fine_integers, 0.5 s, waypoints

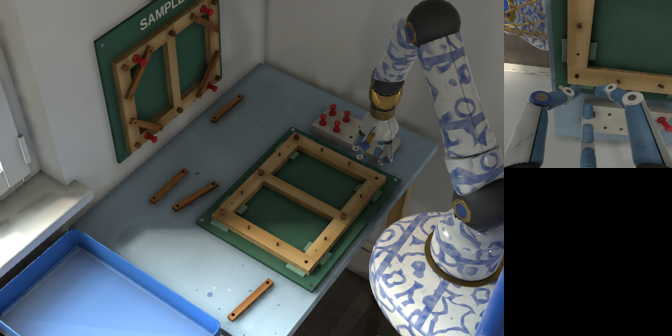R 387 -231 64, -1 1 -100, 92 -40 -1, 27, tips 0 -22 147, 19 11 146, -18 11 147. Base. Camera -116 966 1352, 41 -55 -72, -80 -59 0
38717,-23053,6410,-26140,-17206,-27,2684,0,-2166,14658,1852,1063,14641,-1847,1051,14663,0,0,0

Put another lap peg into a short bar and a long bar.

40514,-34616,5925,-26314,-17149,16,2694,0,-2208,14663,1838,1062,14645,-1847,1062,14670,14,-1,-1
